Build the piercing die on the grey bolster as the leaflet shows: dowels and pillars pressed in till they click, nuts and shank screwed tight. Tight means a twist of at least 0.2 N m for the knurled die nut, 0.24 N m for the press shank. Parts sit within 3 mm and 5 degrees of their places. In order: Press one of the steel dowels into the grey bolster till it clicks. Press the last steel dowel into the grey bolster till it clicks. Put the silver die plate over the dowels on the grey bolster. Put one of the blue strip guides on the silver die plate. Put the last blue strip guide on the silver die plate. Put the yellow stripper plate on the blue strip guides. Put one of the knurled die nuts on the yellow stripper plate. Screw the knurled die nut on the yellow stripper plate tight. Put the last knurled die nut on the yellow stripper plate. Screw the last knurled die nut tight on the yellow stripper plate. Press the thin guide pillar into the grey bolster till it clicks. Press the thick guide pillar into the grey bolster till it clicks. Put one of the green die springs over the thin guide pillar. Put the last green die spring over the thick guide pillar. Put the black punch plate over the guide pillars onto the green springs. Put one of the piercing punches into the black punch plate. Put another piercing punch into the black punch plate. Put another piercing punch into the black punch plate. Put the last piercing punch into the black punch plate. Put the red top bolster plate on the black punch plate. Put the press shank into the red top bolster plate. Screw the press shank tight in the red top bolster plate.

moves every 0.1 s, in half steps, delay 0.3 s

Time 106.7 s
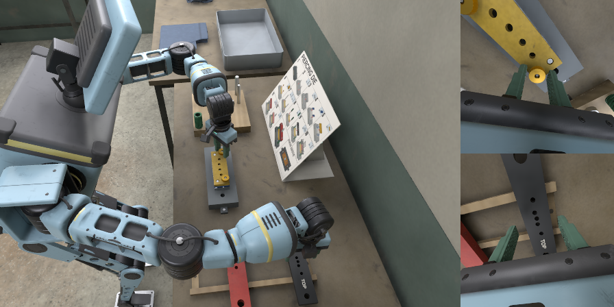C548 R545719346500600500599500510066e471663326 L488716443501600499425501567034e453662513

L500500500500380500500
L500500500500380500500e500500500
L500500500500380500500
L500500500500380500500
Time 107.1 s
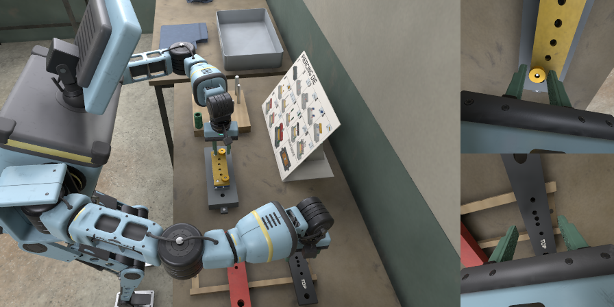C548 R545719346500600500599500510066e471663326 L488716443500600499401500484034e453662513

L500500500500382500500e500502500
L500500500500382500500
L500500500500380500500e502498499
L500500500500380500500
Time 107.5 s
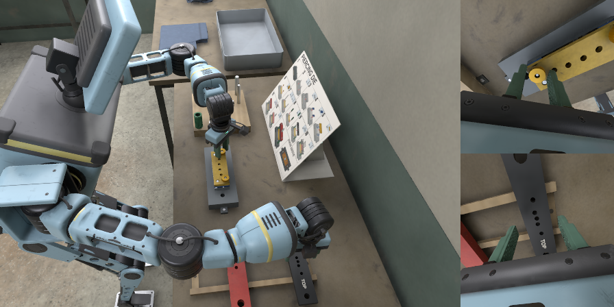C548 R545719346500600500599500510066e471663326 L488716443501600500450500413034e453663513

L500500500500380500500
L500500500500380500500e498500501
L500500500500380500500
L500500500500380500500
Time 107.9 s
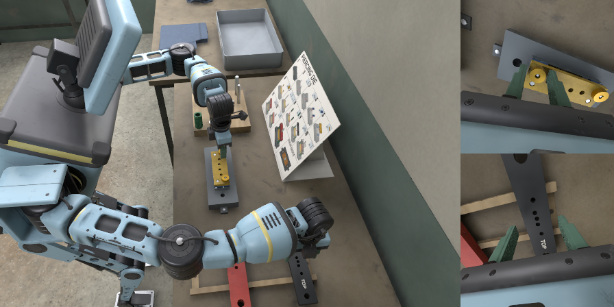C548 R545719346500600500599500510066e471663326 L488716443501600500535499406034e453663513

L500502500500380500500e500502500
L500500500500388500500
L500498500500430500500
L500500500500474500500
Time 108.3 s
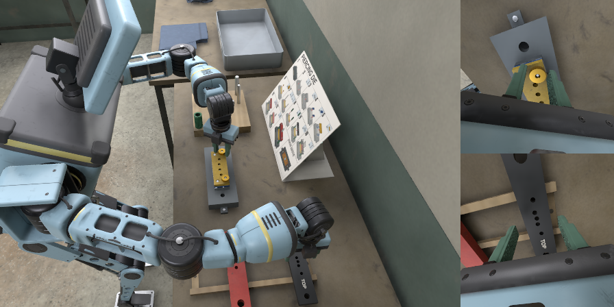C548 R545719346500600500599500510066e471663326 L488716443500600499595500468034e453664513

hold
hold
L500500500500550500483
L500500500500598500500e502496499
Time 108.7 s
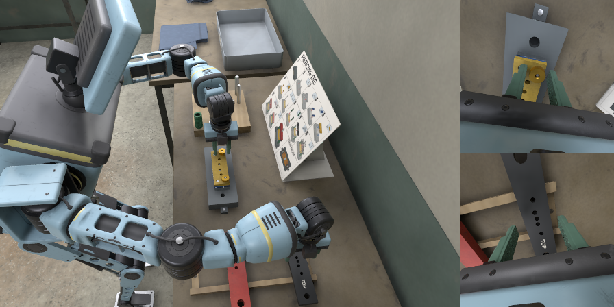C548 R545719346500600500599500510066e471663326 L488716443500600499599500511034e453664513

L500500500500618500500
L500500500500620500500
L500500500500620500500e500494500
L500500500500620500500
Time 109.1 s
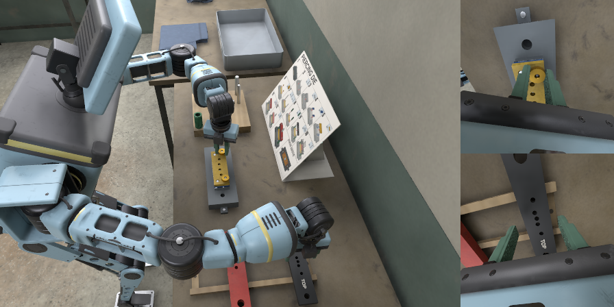C548 R545719346500600500599500510066e471663326 L488716443500600499594499466024e453664513

L498500501500620500490
L498500501500620500500e498496504
L498500501500620500500
L498500501500620500500
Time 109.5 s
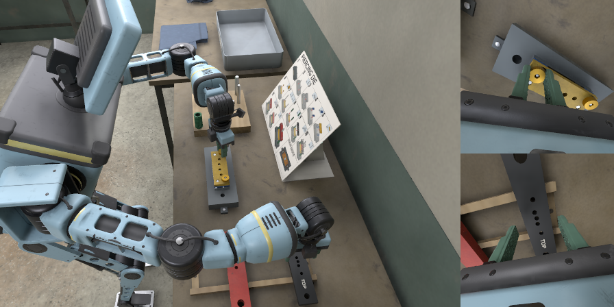C548 R545719346500600500599500510066e471663326 L488716443501600500532499405023e453663513

L498500501500620500500e500496500
L498500501498620501500
L498500501498620501500
L498500501500620500500e500496500
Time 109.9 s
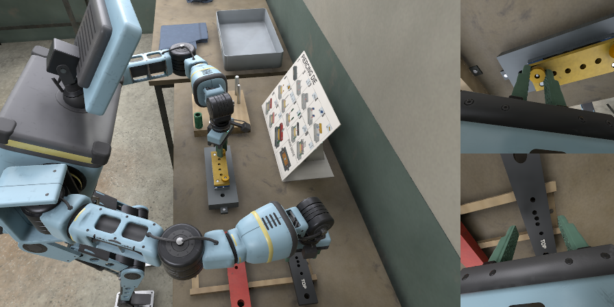C548 R545719346500600500599500510066e471663326 L488716443501600500447500415023e453663513

L498500501500620500500
L498500501500620500500
L498500501500620500500e502496499
L498500501500620500500
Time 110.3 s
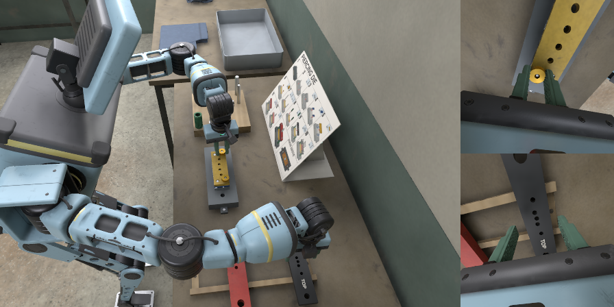C548 R545719346500600500599500510066e471663326 L488716443501600499401501487023e453662513

L498500501500620500500
L498500501500620500500e500496500
L500500500500620500500
L500500500500620500500
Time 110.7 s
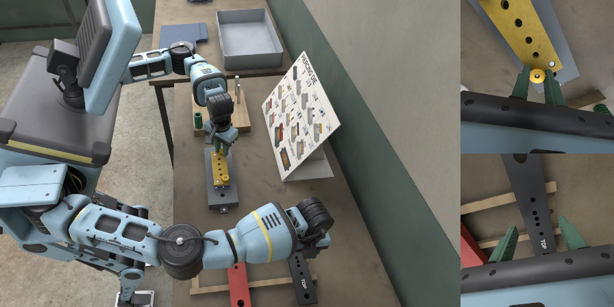C548 R545719346500600500599500510066e471663326 L488716443501600499427501569023e453662513

L500500500500620500500e500498500
L500500500500620500500
L500500500500620500500
L500500500500612500500e500496500
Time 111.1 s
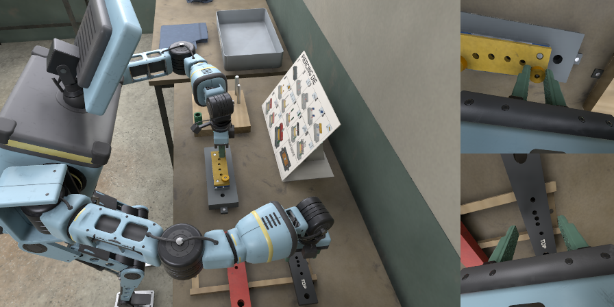C548 R545719346500600500599500510066e471663326 L488716443501600499508501600023e453662513

L500500500500570500500
L500500500500526500500
hold
hold
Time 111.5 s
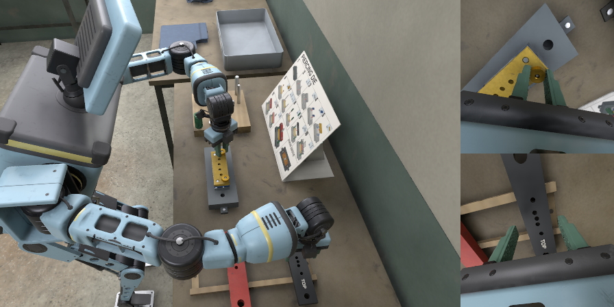C548 R545719346500600500599500510066e471663326 L488716443500600499578500562023e453661513

L500500500500452500511
L500500500500404500500
L500500500500384500500e500500500
L500500500500384500500
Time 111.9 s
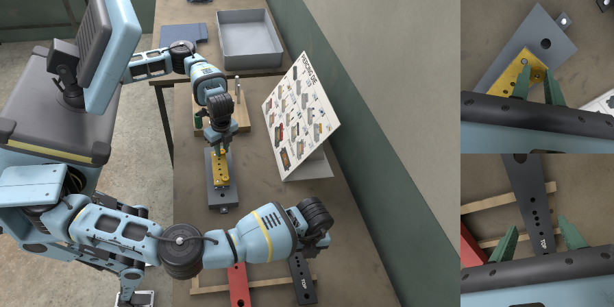C548 R545719346500600500599500510066e471663326 L488716443500600499579500561025e453661513

L500500500500384500500
L500500500500382500500e500500500
L500500500500384500500
L500500500500384500500
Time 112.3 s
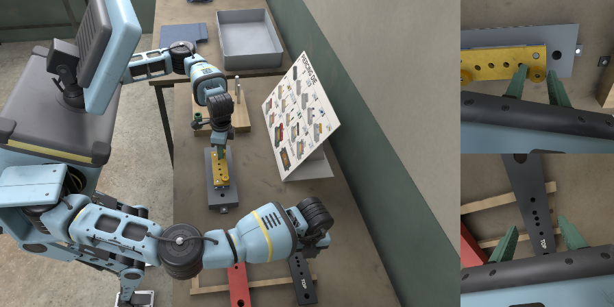C548 R545719346500600500599500510066e471663326 L488716443501600499507501600034e453662513

L498502501501384502500e500500500
L500500500501382502500
L500498500500384500500
L500500500500384500500e500500500
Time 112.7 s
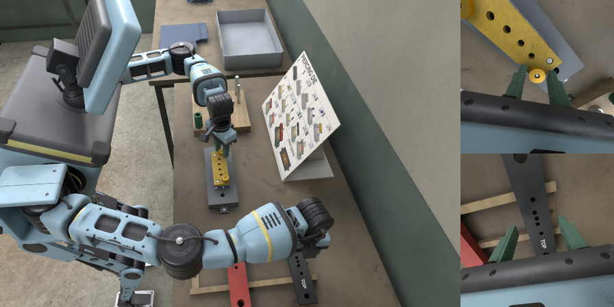C548 R545719346500600500599500510066e471663326 L488716443501600499429501570034e453662513

L500500500500384500500
L500500500500382500500
L500500500500384500500e500500500
L500500500500384500500
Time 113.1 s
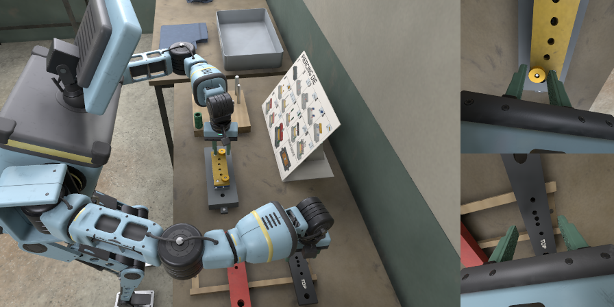C548 R545719346500600500599500510066e471663326 L488716443501600499400501491034e453662513

L500500500500384500500
L500502500500384500500e500502500
L500500500500384500500
L500498500500384500500
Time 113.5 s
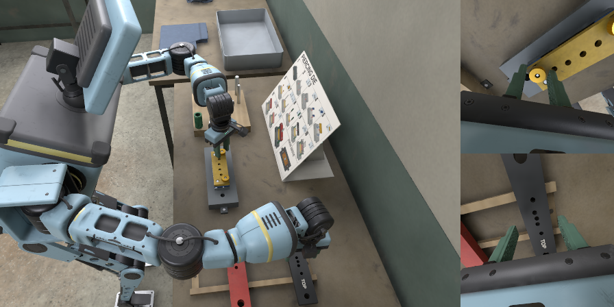C548 R545719346500600500599500510066e471663326 L488716443501600499442500419034e453662513

L500500500500382500500e500500500
L500500500500382500500
L500500500500384500500
L500500500500392500500e500502500
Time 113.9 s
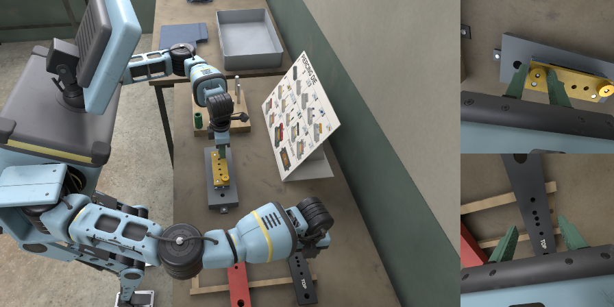C548 R545719346500600500599500510066e471663326 L488716443501600500524499403034e453663513

L500500500500432500500
L500500500500474500500
hold
hold
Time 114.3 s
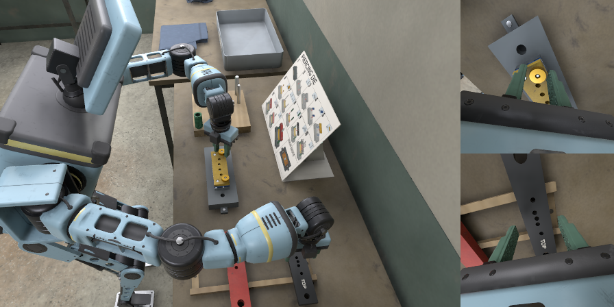C548 R545719346500600500599500510066e471663326 L488716443501600500586499449034e453664513

L500500500500548500483
L500500500500596500500
L500500500500616500500e500494500
L497500500500618500500
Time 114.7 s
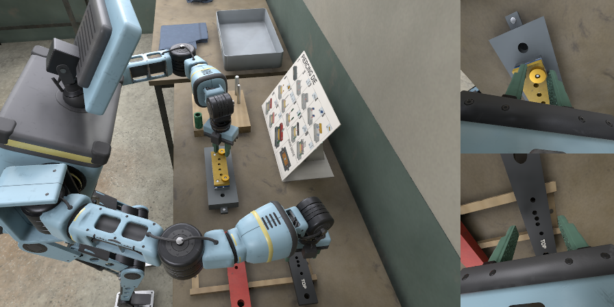C548 R545719346500600500599500510066e471663326 L488716443500600500587499451034e453664513

L497500500500616500500
L497500500500616500500e502496499
L497500500501618502490
L498500501501618502500
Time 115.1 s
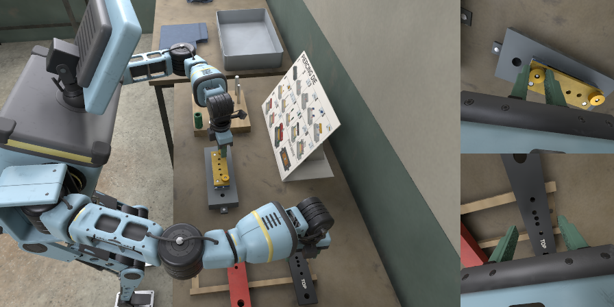C548 R545719346500600500599500510066e471663326 L488716443501600499521499402025e453663513

L498500501501616502500e500496500
L498500501501616502500
L498500501500616500500
L498500501500616500500e500496500
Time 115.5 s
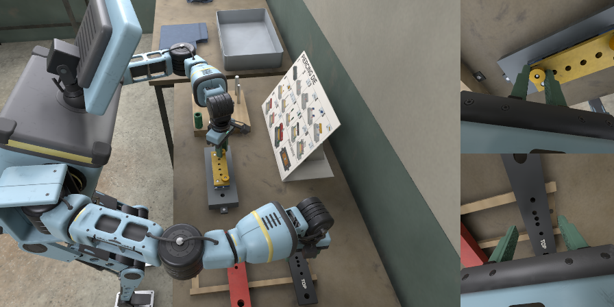C548 R545719346500600500599500510066e471663326 L488716443501600499439500421025e453663513

L498500501500618500500
L498500501500618500500
L498500501500616500500e500496500
L500500503500616500500
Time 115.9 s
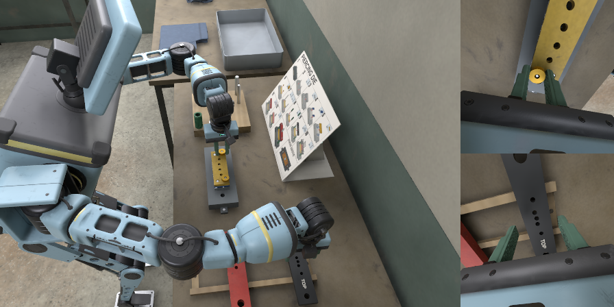C548 R545719346500600500599500510066e471663326 L488716443501600499400501494025e453662513

L500500503500616500500
L500500503500618500500e500496500
L500500500500618500500
L498500501500616500500
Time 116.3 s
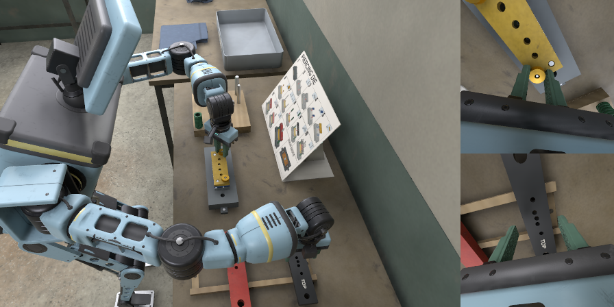C548 R545719346500600500599500510066e471663326 L488716443500600499431501572025e453662513

L498500501500618500500e500496500
L500500500500466500500
hold
L500500500500436500500
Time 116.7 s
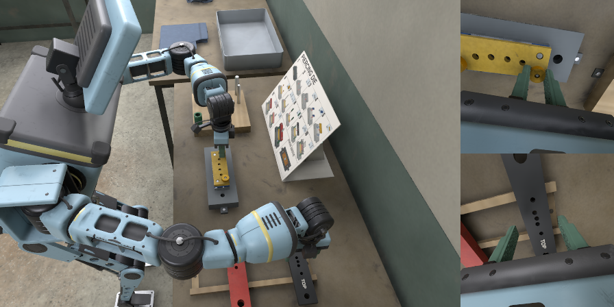C548 R545719346500600500599500510066e471663326 L488716443500600499508501600023e453662513

hold
hold
L501500502500510500500
L501500502500520500500
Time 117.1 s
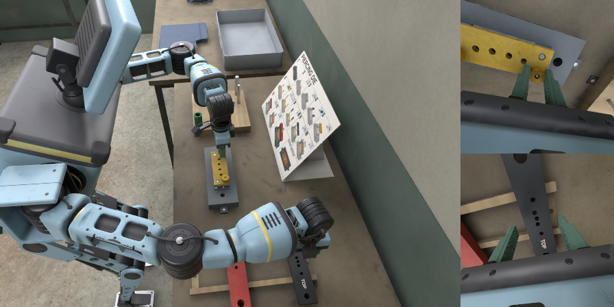C548 R545719346500600500599500510066e471663326 L488716443500600499484501599023e453662513

L500500500500518500500
L500500500
hold
hold
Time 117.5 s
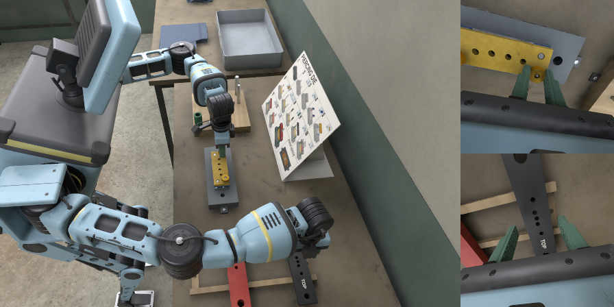C548 R545719346500600500599500510066e471663326 L488716443500600499491501600023e453662513

L500500500500504500510
hold
hold
hold
L501480502500500500500
